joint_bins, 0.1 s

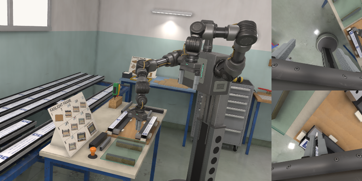R joints 80 -4 -112 66 -67 -1 -31, 531 -13 903, 0 0 -100, 22 -98 0, 8. L joints 144 39 -134 102 -78 38 141, 487 368 1310, 0 0 -100, 0 -100 0, 110. Torso joints 875. Base. Camera 1358 1406 1593, -47 -85 -25, -88 45 11

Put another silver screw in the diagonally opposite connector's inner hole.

127 128 127 127 129 128 127 0 128 128 128 128 128 128 128 255 128 128 128 128
